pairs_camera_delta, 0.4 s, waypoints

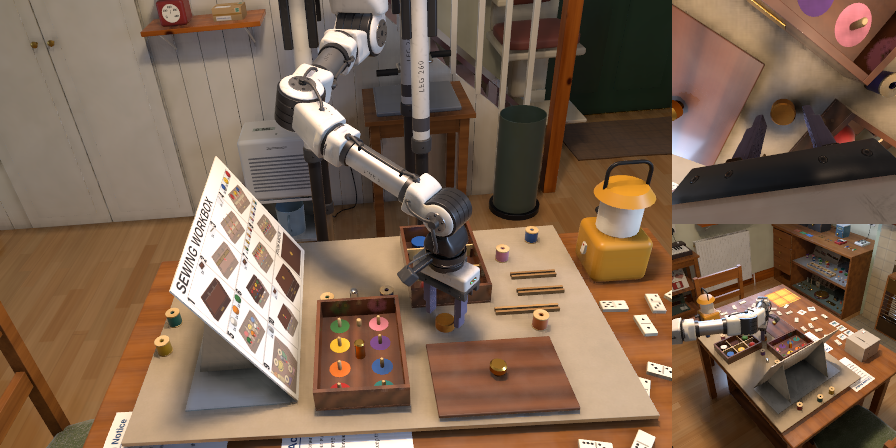R 202 165 1038, 10 82 56, -71 -34 62, 52. Base. Camera 789, -9 -82 -56

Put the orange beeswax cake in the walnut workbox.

position x=+2 y=+11 z=+6 rotation rx=-0.2 ry=+0.0 rz=+0.0
